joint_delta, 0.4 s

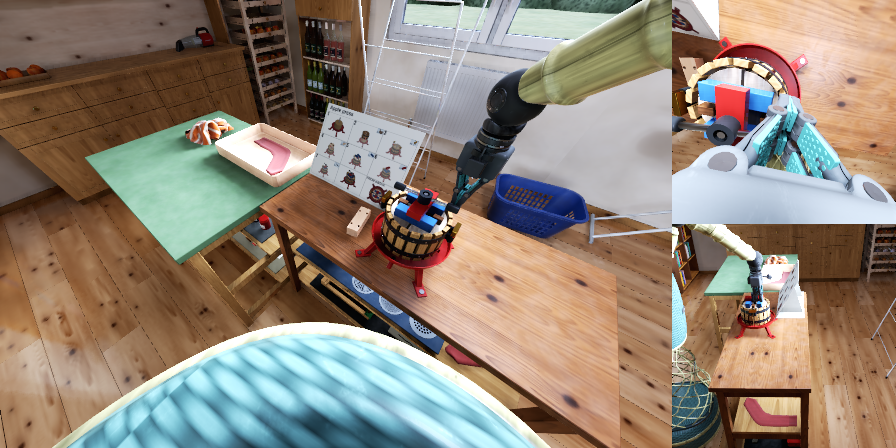R joints 154 8 28 113 -25 -48 57, 637 -37 1003, 2 1 -100, -28 -96 -2, 0. Torso joints 529. Camera 122 37 1375, 59 32 -74, 47 -88 0

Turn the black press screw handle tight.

R509513506478504455489522 T499
